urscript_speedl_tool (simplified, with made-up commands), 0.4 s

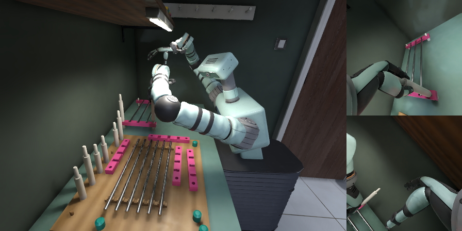R -90 127 958, -42 91 -5, -90 -42 -10, 81, tips 13 -10 103, 18 89 104, 3 90 105. L -101 322 873, -1 100 2, 60 2 -80, 15, tips 13 -26 105, 19 -54 107, 3 -53 107. Base. Camera 512, 2 42 91, 100 -4 0

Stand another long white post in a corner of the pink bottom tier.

right: speedl(in_tool([0.000, 0.000, 0.000, 0.00, 0.00, 0.00]), a=5)
right: rq_move(0)
right: set_thumb([0.000, 0.000, 0.000])
right: set_index([0.000, 0.000, 0.000])
right: set_middle([0.000, 0.000, 0.000])
left: speedl(in_tool([0.000, 0.000, 0.023, 0.01, -0.01, 0.00]), a=5)
left: rq_move(254)
left: set_thumb([0.000, 0.000, 0.000])
left: set_index([0.000, 0.000, 0.000])
left: set_middle([0.000, 0.000, 0.000])
set_base([0.000, 0.000, 0.000])
